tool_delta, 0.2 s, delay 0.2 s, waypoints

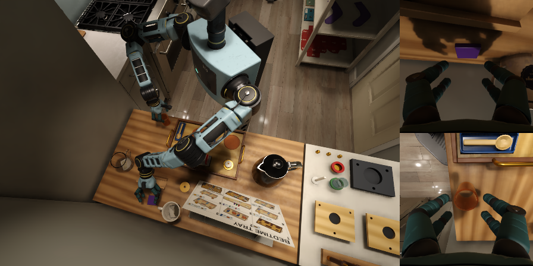R -307 936 525, 1 100 0, -26 0 -97, 58, tips 19 -37 131, 19 37 131, -19 37 131, -19 -36 131. L -350 978 64, -6 69 -72, 100 0 -9, 62, tips 19 39 131, 19 -39 131, -19 -38 131, -19 39 131. Base. Camera 1035, -8 92 39, 100 9 0

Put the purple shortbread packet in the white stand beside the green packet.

R502500510500501500494t500504500i500495500m500495500r500505500 L508502508500500500501t500500500i500500500m500500500r500499500 B500500500
